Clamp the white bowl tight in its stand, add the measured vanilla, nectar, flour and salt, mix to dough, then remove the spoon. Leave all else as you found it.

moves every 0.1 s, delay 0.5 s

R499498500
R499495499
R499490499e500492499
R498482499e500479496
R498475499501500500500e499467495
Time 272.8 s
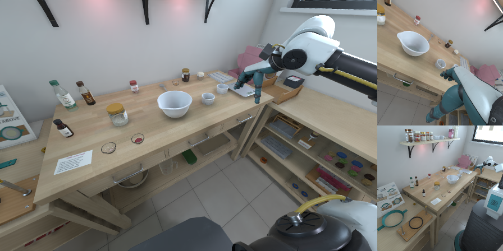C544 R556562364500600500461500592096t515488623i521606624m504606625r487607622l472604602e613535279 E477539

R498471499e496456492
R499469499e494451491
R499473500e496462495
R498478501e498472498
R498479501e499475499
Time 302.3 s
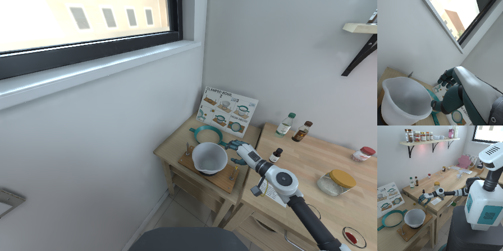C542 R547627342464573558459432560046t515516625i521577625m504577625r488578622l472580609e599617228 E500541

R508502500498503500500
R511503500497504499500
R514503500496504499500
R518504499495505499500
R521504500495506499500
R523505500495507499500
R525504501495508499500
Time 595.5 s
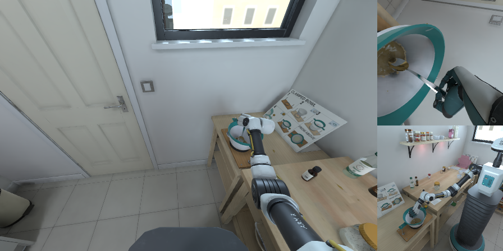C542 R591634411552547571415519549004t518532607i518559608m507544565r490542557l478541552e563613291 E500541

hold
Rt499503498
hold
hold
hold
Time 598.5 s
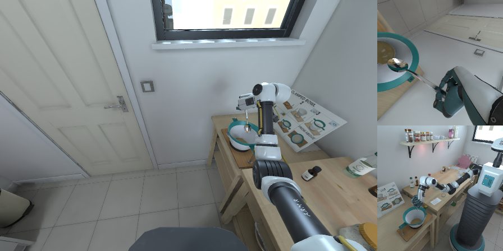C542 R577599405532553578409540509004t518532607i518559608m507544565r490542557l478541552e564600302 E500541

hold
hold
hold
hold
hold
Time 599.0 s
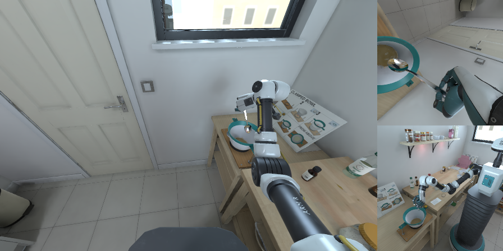C542 R574600404527556578410544500004t518532607i518559608m507544565r490542557l478541552e563599303 E500541

hold
hold
hold
hold
hold
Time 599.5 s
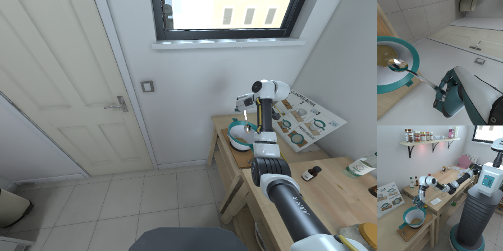C542 R574600404527556578410544500004t518532607i518559608m507544565r490542557l478541552e563599303 E500541

hold
hold
hold
hold
hold
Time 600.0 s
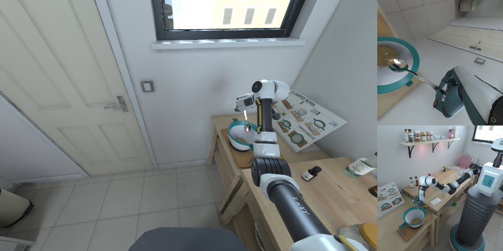C542 R574600404527556578410544500004t518532607i518559608m507544565r490542557l478541552e563599303 E500541

R499490499
R499482499
R498474498
R498471498
R498472499
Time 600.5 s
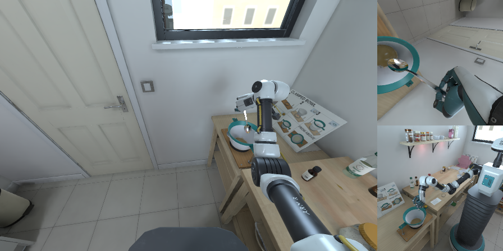C542 R574600404527556578410544500004t518532607i518559608m507544565r490542557l478541552e563599303 E500541

R499477499
R499484499
R499490499
R499494499
hold
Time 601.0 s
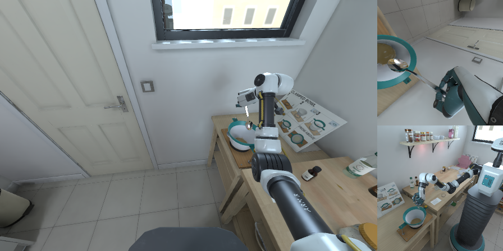C542 R574592404527556579410544500004t518532607i518559608m507544565r490542557l478541552e563594305 E500541

hold
R498498498
hold
hold
B500500499
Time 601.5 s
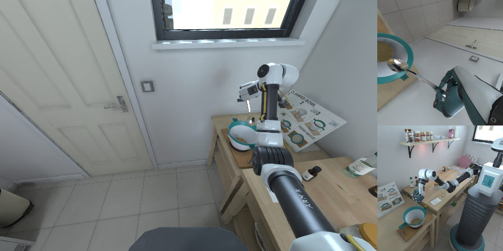C542 R574585404527556578410544500004t518532607i518559608m507544565r490542557l478541552e562590308 E500541

B498499491
B494496478
B490494464
B487492452
B484490440
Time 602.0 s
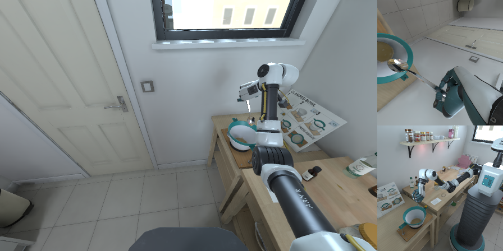C542 R574585404527556578410544500004t518532607i518559608m507544565r490542557l478541552e562590308 E500541

B481489433
B480489429
B480489428
B481490431
B482490435
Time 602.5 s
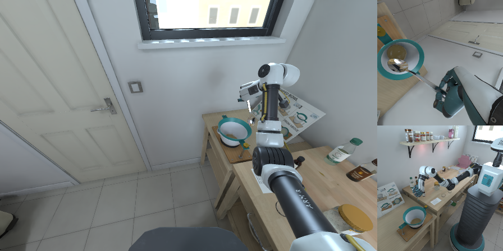C542 R574585403527556578410544500004t518532607i518559608m507544565r490542557l478541552e563590306 E500541

B485491443
B488493454
B492495467
B495497482
hold
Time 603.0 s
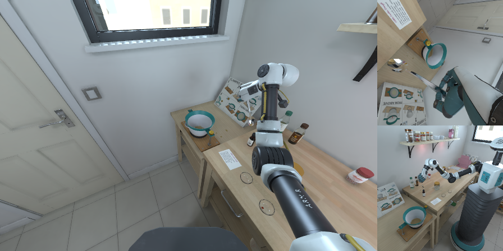C542 R573585404527556579410543500004t518532607i518559608m507544565r490542557l478541552e562590308 E500541

hold
hold
hold
hold
hold
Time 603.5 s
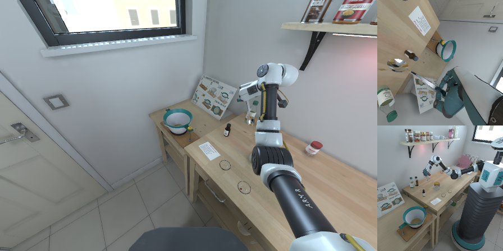C542 R573585404527556579410543500004t518532607i518559608m507544565r490542557l478541552e561590309 E500541

hold
hold
hold
hold
hold
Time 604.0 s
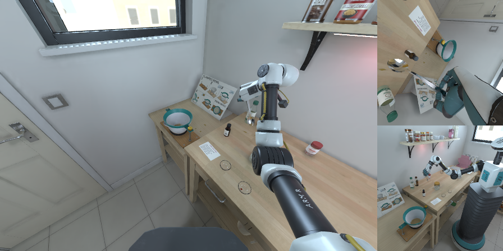C542 R574585404527556578410544500004t518532607i518559608m507544565r490542557l478541552e563590307 E500541

hold
hold
R499498498
hold
hold
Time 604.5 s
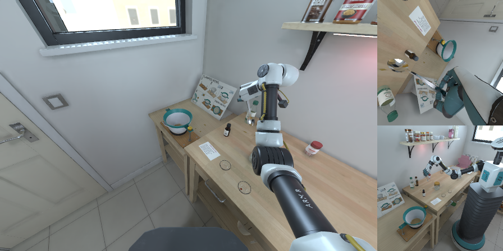C542 R574585404527556578410544500004t518532607i518559608m507544565r490542557l478541552e562590307 E500541

hold
hold
hold
hold
hold
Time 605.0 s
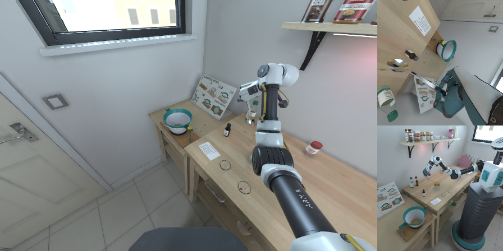C542 R574585404527556578410544500004t518532607i518559608m507544565r490542557l478541552e562590307 E500541

hold
hold
hold
hold
hold
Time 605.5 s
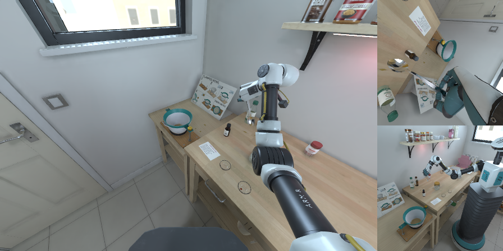C542 R574585404527556578410544500004t518532607i518559608m507544565r490542557l478541552e562590307 E500541

hold
hold
hold
hold
hold
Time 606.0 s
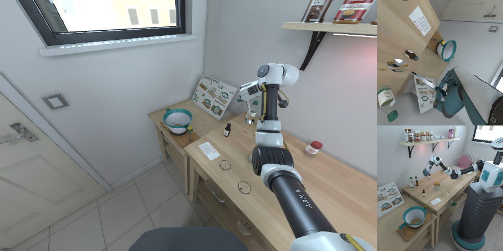C542 R574585404527556578410544500004t518532607i518559608m507544565r490542557l478541552e562590307 E500541

hold
hold
hold
hold
hold
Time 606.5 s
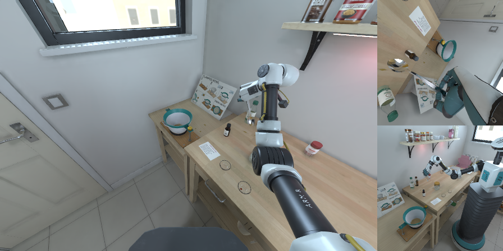C542 R574585404527556578410544500004t518532607i518559608m507544565r490542557l478541552e562590307 E500541

hold
hold
hold
hold
hold
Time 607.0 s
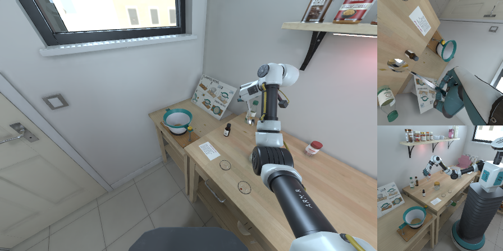C542 R574585404527556578410544500004t518532607i518559608m507544565r490542557l478541552e562590307 E500541

hold
hold
hold
hold
hold
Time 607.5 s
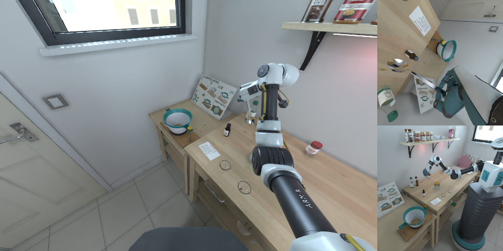C542 R574585404527556578410544500004t518532607i518559608m507544565r490542557l478541552e562590307 E500541

hold
hold
hold
hold
hold
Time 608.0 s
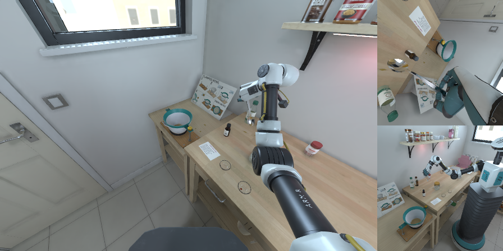C542 R574585404527556578410544500004t518532607i518559608m507544565r490542557l478541552e562590307 E500541

hold
hold
hold
hold
hold
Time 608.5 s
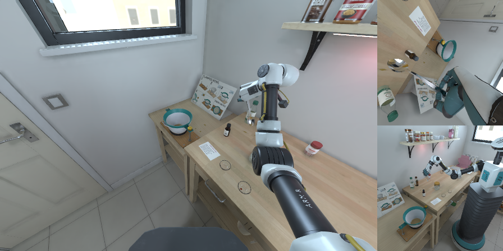C542 R574585404527556578410544500004t518532607i518559608m507544565r490542557l478541552e562590307 E500541

hold
hold
hold
hold
hold
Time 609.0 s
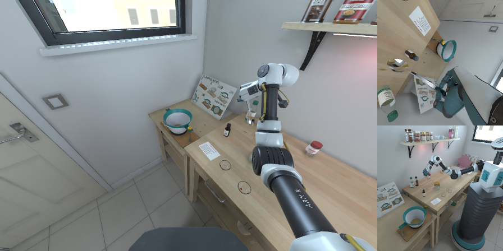C542 R574585404527556578410544500004t518532607i518559608m507544565r490542557l478541552e562590307 E500541

hold
hold
hold
hold
hold
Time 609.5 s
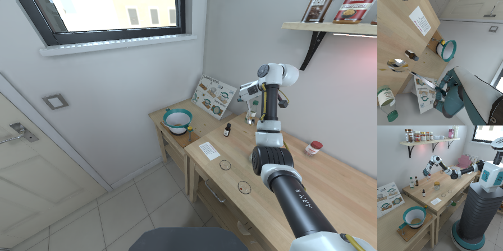C542 R574585404527556578410544500004t518532607i518559608m507544565r490542557l478541552e562590307 E500541

hold
hold
hold
hold
hold
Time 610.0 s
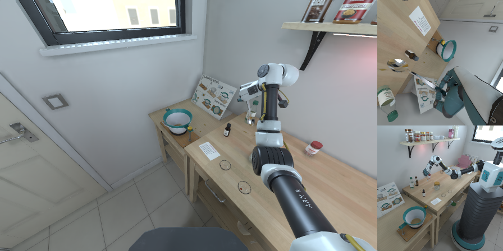C542 R574585404527556578410544500004t518532607i518559608m507544565r490542557l478541552e562590307 E500541

hold
hold
hold
hold
hold
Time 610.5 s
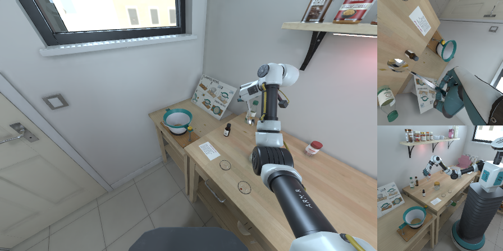C542 R574585404527556578410544500004t518532607i518559608m507544565r490542557l478541552e562590307 E500541

hold
hold
hold
hold
hold
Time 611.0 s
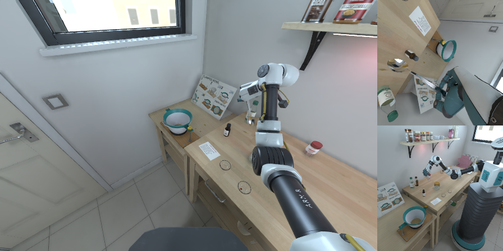C542 R574585404527556578410544500004t518532607i518559608m507544565r490542557l478541552e562590307 E500541

Rt498503497
hold
hold
hold
hold
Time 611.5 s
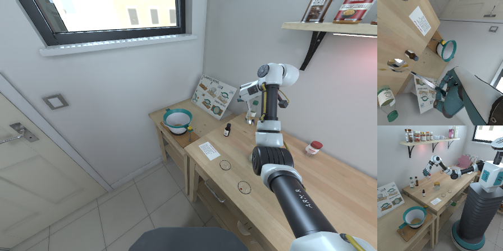C542 R574585404527556578410544500004t518532607i518559608m507544565r490542557l478541552e562590307 E500541

hold
hold
hold
hold
hold
